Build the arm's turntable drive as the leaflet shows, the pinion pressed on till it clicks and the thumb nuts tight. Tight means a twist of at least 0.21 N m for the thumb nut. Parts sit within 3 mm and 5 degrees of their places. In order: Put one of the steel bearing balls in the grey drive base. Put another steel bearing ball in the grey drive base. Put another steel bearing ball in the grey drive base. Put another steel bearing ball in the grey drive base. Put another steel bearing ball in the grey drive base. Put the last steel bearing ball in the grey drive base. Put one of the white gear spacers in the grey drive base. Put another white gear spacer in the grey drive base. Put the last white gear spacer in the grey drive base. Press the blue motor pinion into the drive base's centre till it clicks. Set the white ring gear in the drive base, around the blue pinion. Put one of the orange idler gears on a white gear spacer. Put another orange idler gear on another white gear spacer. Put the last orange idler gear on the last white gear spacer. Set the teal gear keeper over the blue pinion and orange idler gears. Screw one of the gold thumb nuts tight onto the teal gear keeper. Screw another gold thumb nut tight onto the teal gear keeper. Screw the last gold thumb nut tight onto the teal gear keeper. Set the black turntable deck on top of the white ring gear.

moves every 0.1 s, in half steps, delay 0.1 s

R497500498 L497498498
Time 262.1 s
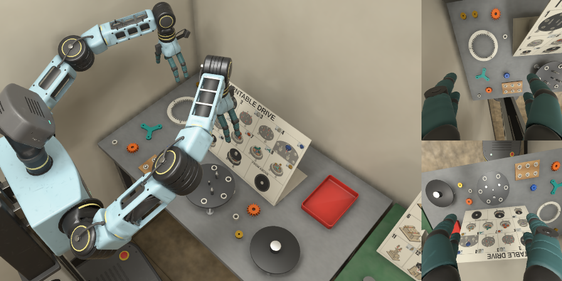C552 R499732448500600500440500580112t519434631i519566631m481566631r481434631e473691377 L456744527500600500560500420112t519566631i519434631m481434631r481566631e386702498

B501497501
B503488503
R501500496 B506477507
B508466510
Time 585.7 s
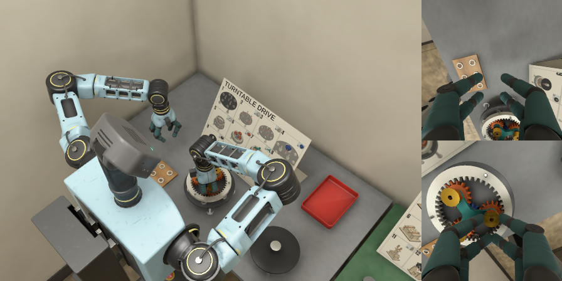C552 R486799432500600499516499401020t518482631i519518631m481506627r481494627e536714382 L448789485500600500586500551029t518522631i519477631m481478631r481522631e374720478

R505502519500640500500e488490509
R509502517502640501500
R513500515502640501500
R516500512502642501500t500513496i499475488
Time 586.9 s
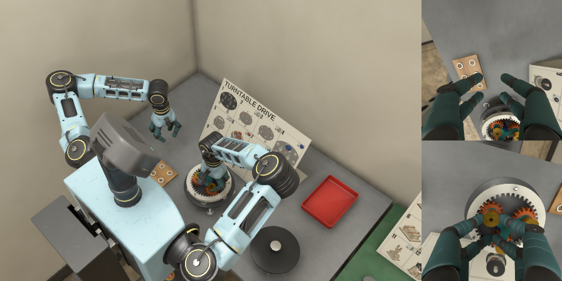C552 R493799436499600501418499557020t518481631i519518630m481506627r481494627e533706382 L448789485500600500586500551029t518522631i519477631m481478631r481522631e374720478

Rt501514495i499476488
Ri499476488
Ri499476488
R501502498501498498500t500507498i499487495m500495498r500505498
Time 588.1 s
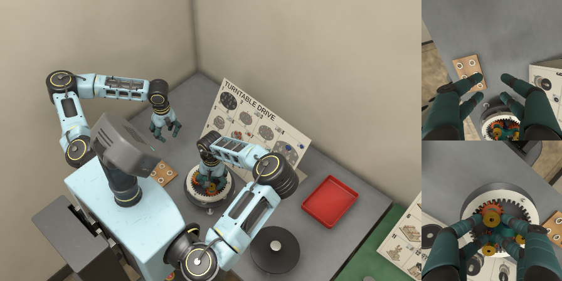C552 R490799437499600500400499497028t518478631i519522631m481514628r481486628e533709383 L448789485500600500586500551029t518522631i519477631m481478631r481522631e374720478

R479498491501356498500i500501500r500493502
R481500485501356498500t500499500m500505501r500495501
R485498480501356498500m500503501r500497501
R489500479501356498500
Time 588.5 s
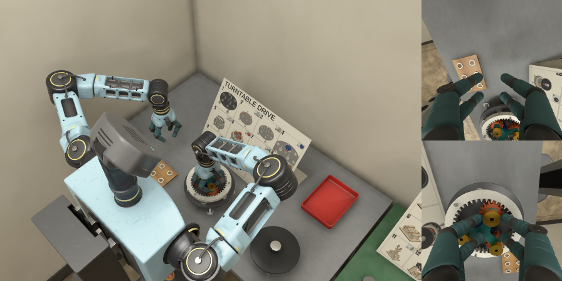C552 R487799435500600500436500423029t518477631i519523631m481521630r481479630e534712383 L448789485500600500586500551029t518522631i519477631m481478631r481522631e374720478

R493498477500356500500e505504497
R497500475500356500500e508502493
R501500476500356500500e514504488
R506500477500356500500
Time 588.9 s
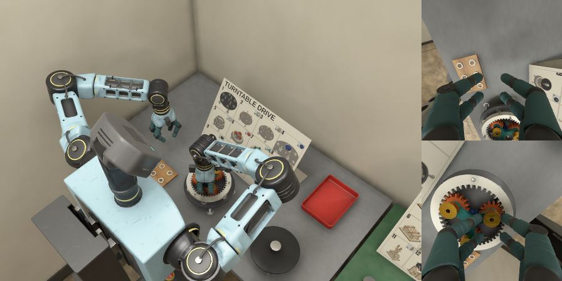C552 R486799432500600500505500400029t518477631i519523631m481522631r481478631e535713382 L448789485500600500586500551029t518522631i519477631m481478631r481522631e374720478

R510498477500356500500
R513498480500356500500
R518500484500356500500
R520500488500356500500
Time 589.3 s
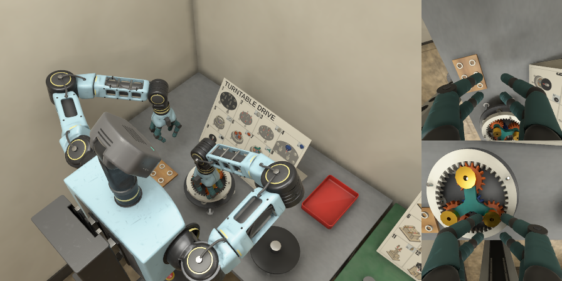C552 R488799429500600500578500438029t518477631i519523631m481522631r481478631e538714380 L448789485500600500586500551029t518522631i519477631m481478631r481522631e374720478

R522500492500356500500
R522498497500356500500e513506487
R522500502500356500500e510504490
R521500506500356500500e504502495
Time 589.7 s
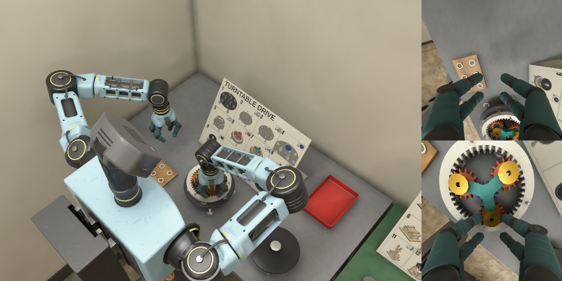C552 R492799428500600500596500528029t518477631i519523631m481522631r481478631e541716376 L448789485500600500586500551029t518522631i519477631m481478631r481522631e374720478

R518500509500356500500
R515498514500356500500
R512498517500356500500
R508500519500356500500
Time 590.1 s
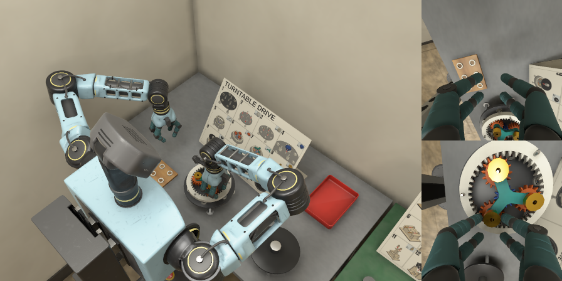C552 R494799430500600500552501585029t518477631i519523631m481522631r481478631e541716376 L448789485500600500586500551029t518522631i519477631m481478631r481522631e374720478

R502500520500356500500
R499498517500380500500
R498498509502426501500
hold
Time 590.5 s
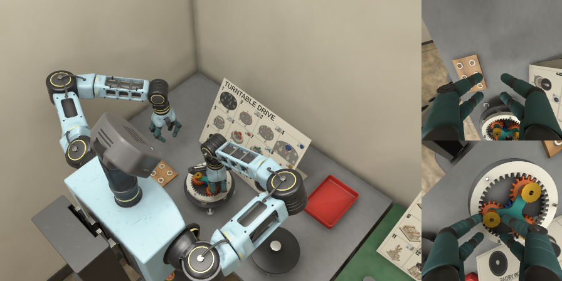C552 R495799433500600499478501597029t518477631i519523631m481522631r481478631e541719377 L448789485500600500586500551029t518522631i519477631m481478631r481522631e374720478

R501500498503490500500
hold
R500500497
Rt500505500i500496500m500495500r500505500
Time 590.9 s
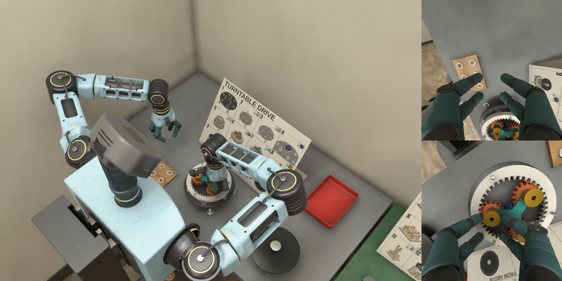C552 R495799434500600500470500595029t518477631i519523631m481522631r481478631e541719377 L448789485500600500586500551029t518522631i519477631m481478631r481522631e374720478

R500498497500504500500
R500498497500506500500t500505500i500496500m500495500
R501498496500508500500t500503499i500496499m500496499r500504499
R501498496500510500500t500511496i500483494m500485494r500515494
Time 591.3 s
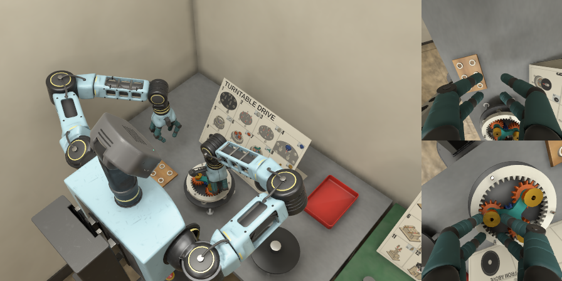C552 R495799434500600500472500596025t518480631i519521631m481517631r481483631e541719377 L448789485500600500586500551029t518522631i519477631m481478631r481522631e374720478

R501500496500520500500t500519491i500472487m500475487r500525487
R501500493500536500500t500521491i500469485m500475486r500525486e501494498 L500498497
R500498487500570500500t500522491i500469484m500482490r500518490
R499498482500604500500t500521491
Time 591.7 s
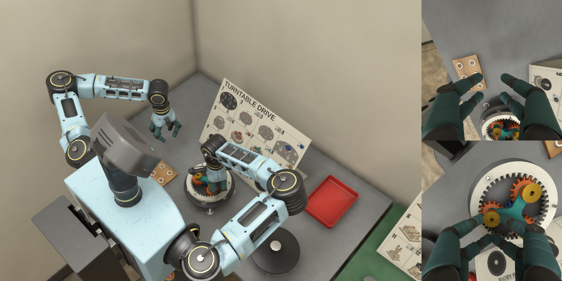C552 R495799433500600500486500599020t518482630i519518630m481505626r481495626e541719377 L448789485500600500586500551029t518522631i519477631m481478631r481522631e374720478

R496498479500628500500
R493498477500638500500e502486494
R489498479500642500500
R485498480502642501500
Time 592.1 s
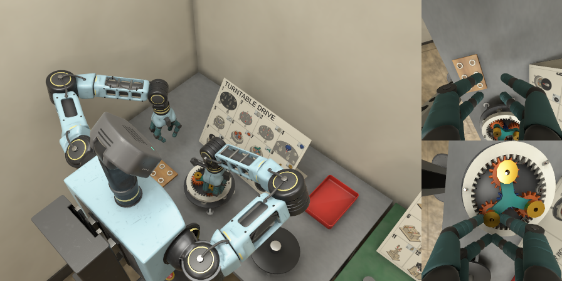C552 R494799430500600500555500583020t518482630i519518630m481505626r481495626e542717376 L448789485500600500586500551029t518522631i519477631m481478631r481522631e374720478

R481498485502642501500
R480498490502642501500
R479498494500642500500e487492513
R478498498500644500500e486492515
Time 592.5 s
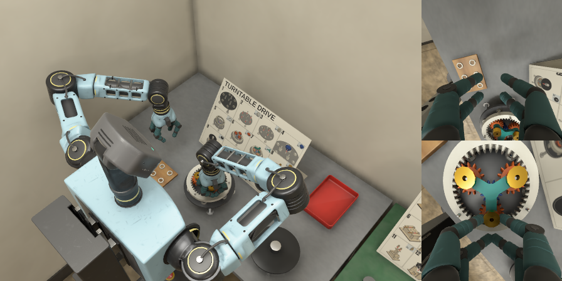C552 R491799428500600500599500515020t518482630i519518630m481505626r481495626e541716377 L448789485500600500586500551029t518522631i519477631m481478631r481522631e374720478

R478498503500644500500e481488518
R479498507502642501500
R483498512502642501500
R486498515502642501500
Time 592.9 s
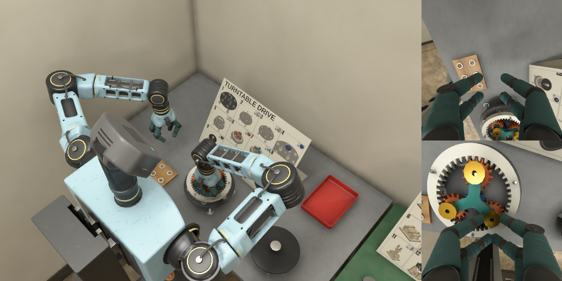C552 R487799429500600500570500429020t518482630i519518630m481505626r481495626e538714380 L448789485500600500586500551029t518522631i519477631m481478631r481522631e374720478

R489498517500642500500
R494498518500642500500
R498498519500642500500
R502498520501642498500e483488512
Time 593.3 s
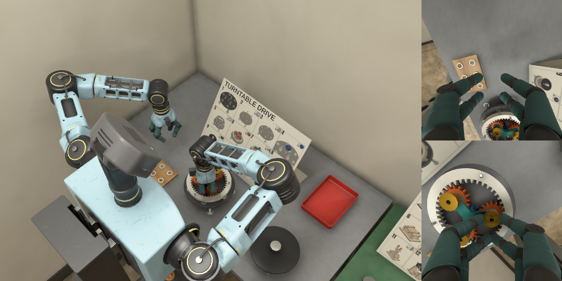C552 R486799433500600499494499400020t518482630i519518630m481505626r481495626e535714382 L448789485500600500586500551029t518522631i519477631m481478631r481522631e374720478

R506498518501642498500
R510498516501642498500
R515498514502642501500
R518498509502642501500
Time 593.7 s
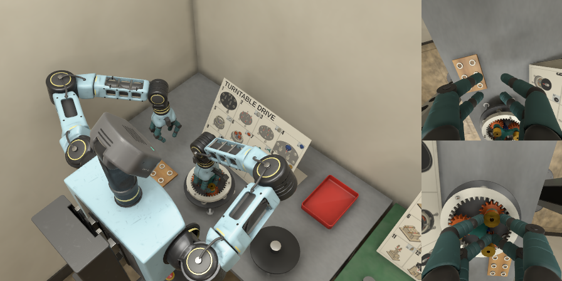C552 R488799436500600500422500437020t518482630i519518630m481505626r481495626e533712384 L448789485500600500586500551029t518522631i519477631m481478631r481522631e374720478

R521498506500642500500
R522498502500642500500
R522498497500642500500
R521498493501636498500e497476495
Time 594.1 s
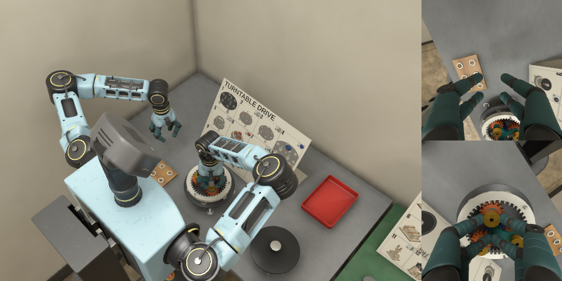C552 R491799437499600500401500515020t518482630i519518630m481505626r481495626e533709383 L448789485500600500586500551029t518522631i519477631m481478631r481522631e374720478

R515498494500596500500e494480498
R507498495500552500500e496488499
R502498497
hold
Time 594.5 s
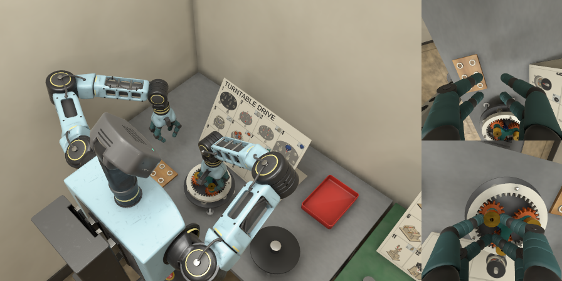C552 R493799436500600500416500555020t518482630i519518630m481505626r481495626e533707382 L448789485500600500586500551029t518522631i519477631m481478631r481522631e374720478

hold
hold
R498498499500496500500t500511497i499483494m500491496r500509496
R498498499500492500500t500501500i500501500m500499500r500499500
R497498500500480500500t500498500i500502500m500502500r500498500
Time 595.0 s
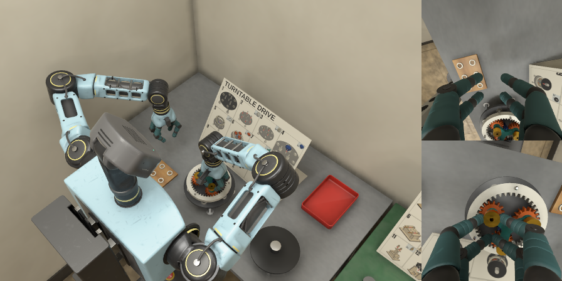C552 R493799436500600500416500554021t518482631i519519631m481506627r481494627e533707382 L448789485500600500586500551029t518522631i519477631m481478631r481522631e374720478

R494498501500466500500t500497500i500504500m500504500r500497500
R489500501500430500500
R484500500500396500500m500502500
R481500498500370500500i500499500r500499500
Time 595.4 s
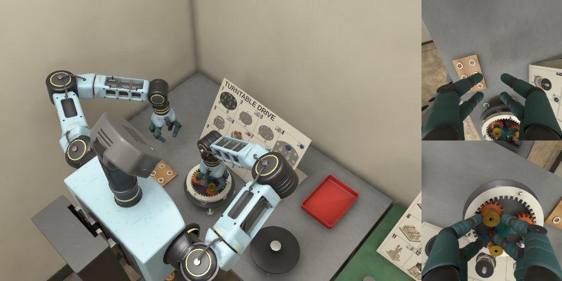C552 R492799437500600500405500530028t518478631i519523631m481509627r481491627e533708383 L448789485500600500586500551029t518522631i519477631m481478631r481522631e374720478

R479498494501360498500t500500499m500502500r500498500
R479498491500358500500t500501500i500499500m500508502r500492502
R480500487500358500500t501500500m500510503r500490503
R484500482500358500500t500500501m500509503r500491503
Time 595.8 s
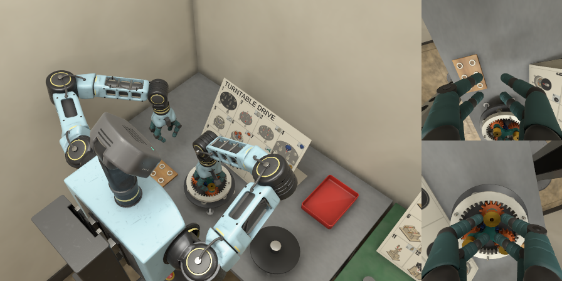C552 R488799436500600499413500452027t518478631i519522631m481513628r481487628e533711383 L448789485500600500586500551029t518522631i519477631m481478631r481522631e374720478

R486500479500358500500
R490498477500358500500t500499500i500501500m500504501r500496501
R496498476500358500500r500497501e512506491
R501498476500358500500e514502488
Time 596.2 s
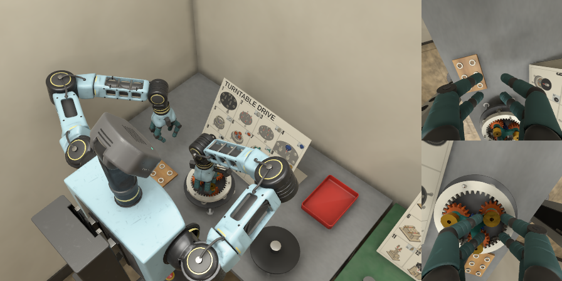C552 R486799433500600500477500403028t518478631i519522631m481521630r481480630e534713383 L448789485500600500586500551029t518522631i519477631m481478631r481522631e374720478

R504500475500358500500e515502487
R509500476500358500500e517504485
R513500480500358500500e518506484
R518498484500356500500m500501500e519506482
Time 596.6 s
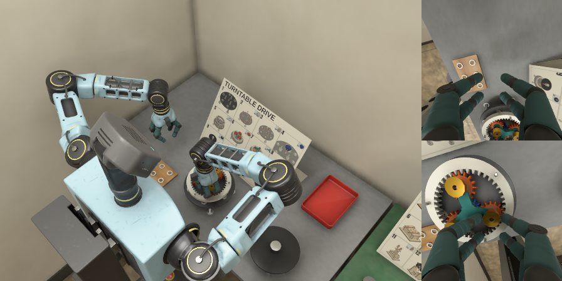C552 R487799429500600500565500424029t519477631i519523631m481522631r481478631e537714380 L448789485500600500586500551029t518522631i519477631m481478631r481522631e374720478

R518498486500356500500e519508482
R520498490500358500500e513508487
R521500496500358500500e511506489
R523500500500358500500
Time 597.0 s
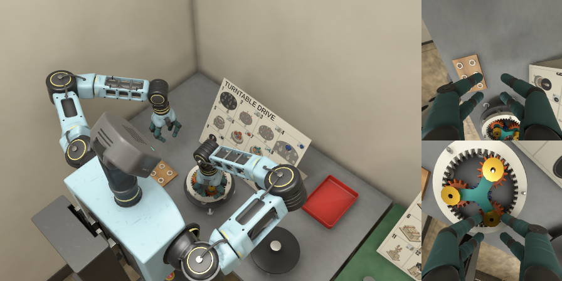C552 R490799428500600500600500498029t519477631i519523631m481522631r481478631e540715377 L448789485500600500586500551029t518522631i519477631m481478631r481522631e374720478

R522500504500358500500
R519500508500358500500
R516500512500358500500
R513498515500356500500
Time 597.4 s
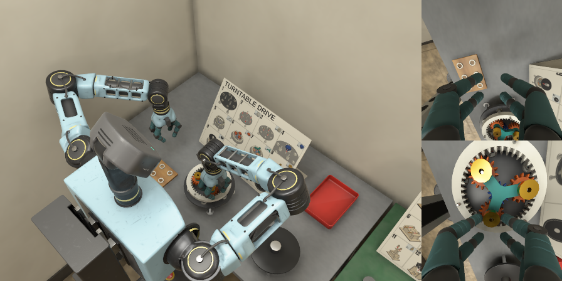C552 R494799429500600500576500565029t519477631i519523631m481522631r481478631e542716376 L448789485500600500586500551029t518522631i519477631m481478631r481522631e374720478

R509498517500356500500
R504498518500356500500
R499500517500366500500e490506513
R500500513501404498500
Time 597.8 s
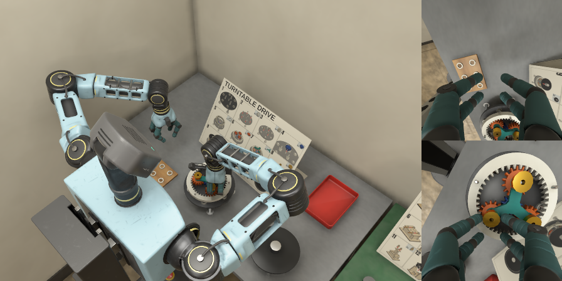C552 R495799432499600500502500600029t519477631i519523631m481522631r481478631e542719376 L448789485500600500586500551029t518522631i519477631m481478631r481522631e374720478

hold
hold
R500498497500496500500
hold
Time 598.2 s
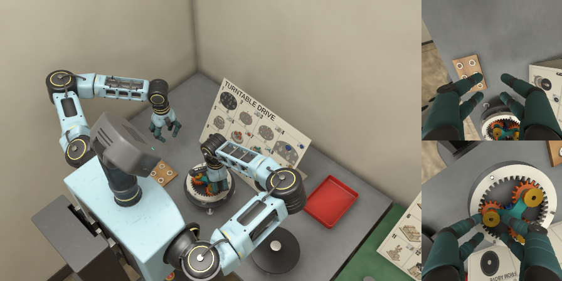C552 R495799434500600500470500595029t519477631i519523631m481522631r481478631e541719378 L448789485500600500586500551029t518522631i519477631m481478631r481522631e374720478

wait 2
R500500497500502500500t500504500i500495500m500496500r500505500
R501500496500506500500
R501500496500508500500t500504500
R501498496500510500500t500499500i500501500m500496500r500503500
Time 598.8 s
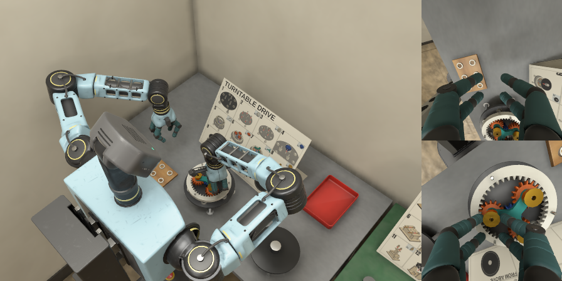C552 R495799434500600500472500596024t519480631i519520631m481519631r481482631e541719378 L448789485500600500586500551029t518522631i519477631m481478631r481522631e374720478

R501498496500518500500t500504499i500494498m500496499r500505499
R501500493502534501500t500512496i500481493m500485494r500516493
R501500486502570501500t500519492i500471487m500475488r500526487
R500500480501606498500t500521491i500469485m500475487r500525486
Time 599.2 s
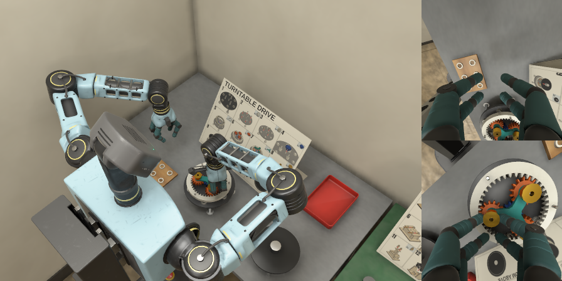C552 R495799433500600500485500599021t518481631i519518631m481510628r481492628e541719377 L448789485500600500586500551029t518522631i519477631m481478631r481522631e374720478

R497498478500630500500t500522491i500469484r500518490
R492498478500638500500t500521491r500517490e500486497
R488498480500640500500
R484498482500642500500
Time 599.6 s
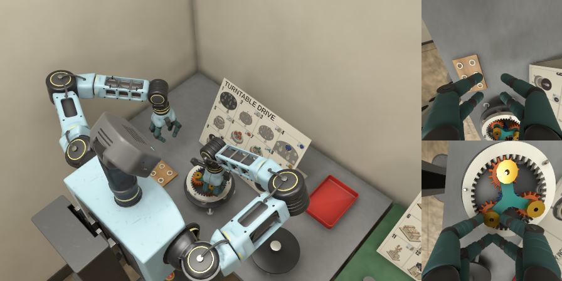C552 R494799430500600500555500583020t518482630i519518631m481506626r481496626e542717376 L448789485500600500586500551029t518522631i519477631m481478631r481522631e374720478

R481498485500642500500
R480498490500642500500
R479498494502642501500
R478498498502644501500
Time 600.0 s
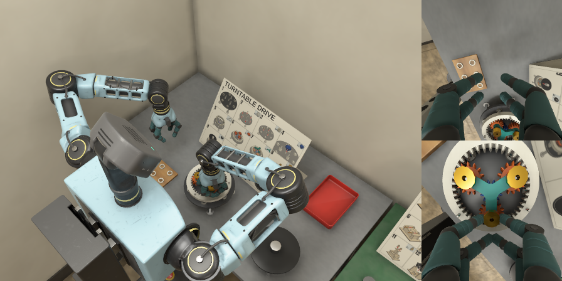C552 R491799428500600500599500515020t518482630i519518631m481506626r481496626e541716377 L448789485500600500586500551029t518522631i519477631m481478631r481522631e374720478

R478498503502644501500e482490516
R479498507500642500500
R483498512500642500500
R486498515500642500500
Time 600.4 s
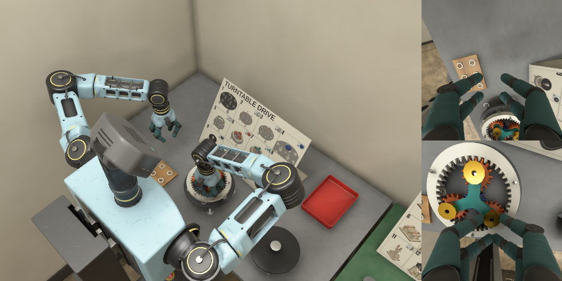C552 R488799429500600500577500437020t518482630i519518631m481506626r481496626e538714379 L448789485500600500586500551029t518522631i519477631m481478631r481522631e374720478

R489498517502642501500
R494498518503642500500
R498498519501642498500
R502498520500642500500
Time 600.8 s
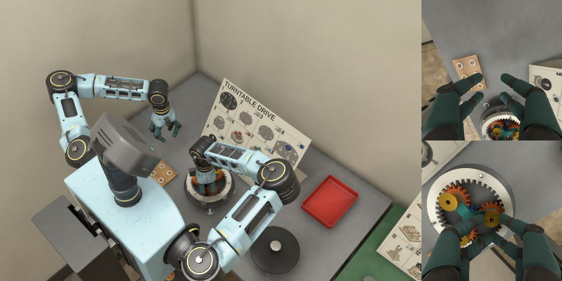C552 R486799433500600500494500400020t518482630i519518631m481506626r481496626e535714382 L448789485500600500586500551029t518522631i519477631m481478631r481522631e374720478

R506498518500642500500e488492509
R512498517503642500500e491488505
R515498514501642498500e493486502
R517498511501642498500e493486502
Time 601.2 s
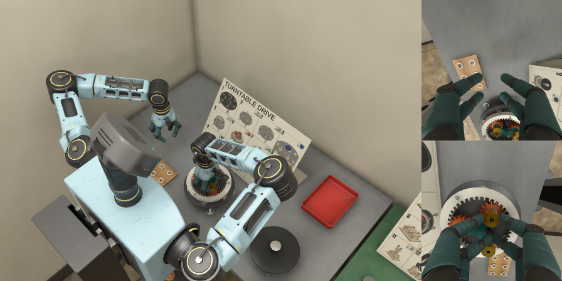C552 R487799436500600500429500429020t518482630i519518631m481506626r481496626e534713383 L448789485500600500586500551029t518522631i519477631m481478631r481522631e374720478

R521498506500642500500e496484499
R522498502500642500500
R522498497500642500500
R521498493501634498500
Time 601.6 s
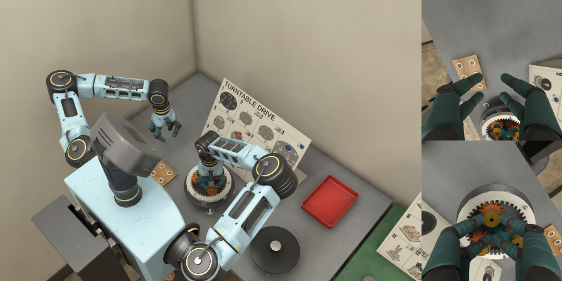C552 R491799437500600499400500505020t518482630i519518631m481506626r481496626e533710383 L448789485500600500586500551029t518522631i519477631m481478631r481522631e374720478

R515498494501596498500
R507498495500552500500
R502498497
hold
